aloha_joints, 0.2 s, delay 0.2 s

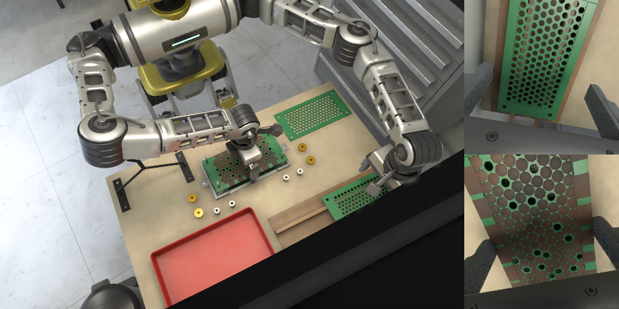R joints 103 7 -109 99 101 -71 -2, 370 31 42, 0 0 -100, 100 0 0, 105. L joints 93 27 -92 42 92 -92 -75, 608 280 99, 0 0 -100, -100 0 0, 101. Torso joints 350. Base. Camera 705 -120 850, -41 14 -90, 43 90 -5
[1.631, 0.466, -1.599, 0.736, 1.607, -1.608, -1.303, 0.92, 1.804, 0.129, -1.910, 1.735, 1.765, -1.234, -0.041, 0.96, 0.350, 0.000, 0.000, 0.000]

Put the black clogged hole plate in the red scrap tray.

[1.626, 0.467, -1.598, 0.741, 1.605, -1.603, -1.301, 1.00, 1.820, 0.135, -1.892, 1.739, 1.782, -1.252, -0.044, 0.87, 0.350, 0.000, 0.000, 0.000]
